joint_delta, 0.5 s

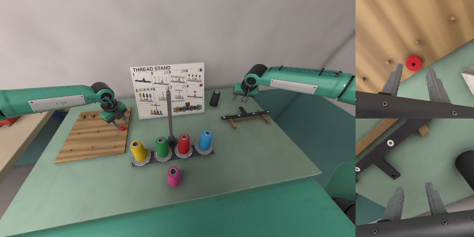R joints 111 65 -121 100 77 -65 -118, 637 -468 863, 33 -15 -93, 41 91 0, 38. L joints 101 43 -114 102 -86 71 -78, 590 226 817, 1 -1 -100, 71 -70 2, 42. Torso joints 528. Base. Camera 133 -14 1318, 66 -11 -74, -16 -99 0

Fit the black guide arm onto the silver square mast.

R465567505458578565166500
